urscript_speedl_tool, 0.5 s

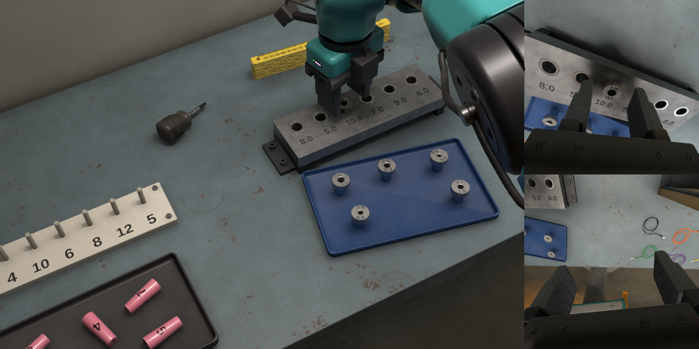R 328 488 741, 0 100 0, 79 0 61, 94. L 66 683 693, 0 100 0, 79 0 61, 44. Camera 747, -6 78 63, 100 7 0

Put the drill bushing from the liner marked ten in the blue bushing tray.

speedl(in_tool([0.000, 0.000, 0.000, 0.00, 0.00, 0.00]), a=5) # right
rq_move(0) # right
speedl(in_tool([0.000, -0.001, 0.021, 0.00, 0.00, 0.00]), a=5) # left
rq_move(135) # left
